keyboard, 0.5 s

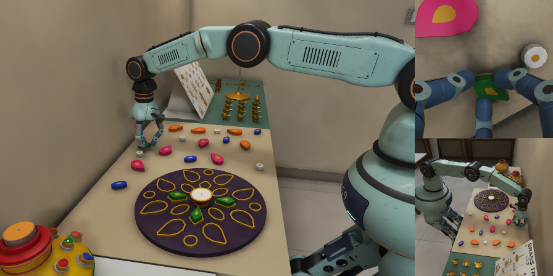R -193 424 856, 0 100 -1, -98 0 -22, 23, tips 0 -19 147, 16 10 147, -17 10 147. Base. Camera 1209, 1 43 91, 100 -3 0

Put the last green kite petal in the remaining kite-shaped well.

> d38 r46 s45 q14 x17 thumb 0 8 -5 index -10 -6 -6 middle 10 -7 -5
